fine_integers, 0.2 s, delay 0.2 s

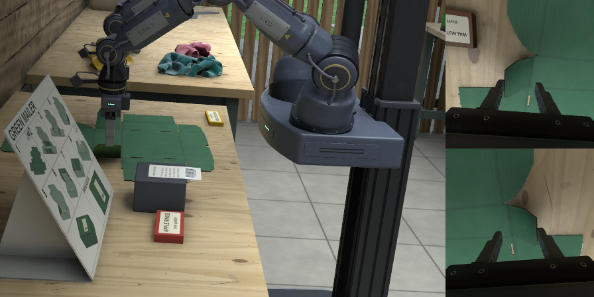R 583 -208 67, 1 8 -100, 0 -100 -8, 60. L 582 97 67, 0 -8 -100, 1 -100 8, 52. Base. Camera 566 1884 637, -14 -94 -31, -99 12 9
58294,-20833,6736,-30595,73,-75,5989,58193,9652,6700,30626,125,-21,5227,0,0,0

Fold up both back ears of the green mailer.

58098,-16221,7680,-29215,-16,-55,3436,58056,5051,7596,29167,54,-18,3360,4,-7,-2
